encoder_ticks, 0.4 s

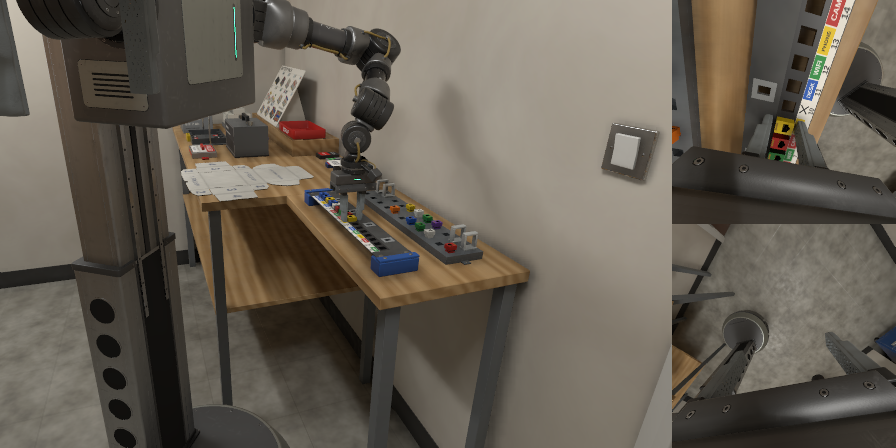R joints 4 131 -8 114 -68 36 116, 329 -560 448, 0 0 -100, 0 -100 0, 110. L joints 78 44 -122 124 -59 -28 -71, 341 296 49, 0 0 -100, -82 -58 0, 32. Torso joints 916. Base. Camera 558 -823 479, -21 91 -37, 97 24 3
2098,3543,1952,3345,1270,2458,3371,110,2939,2553,656,3454,1381,1725,1238,32,916,0,0,2048

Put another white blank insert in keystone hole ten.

2098,3542,1953,3346,1271,2458,3372,110,2972,2565,663,3483,1354,1746,1260,32,916,0,0,2048
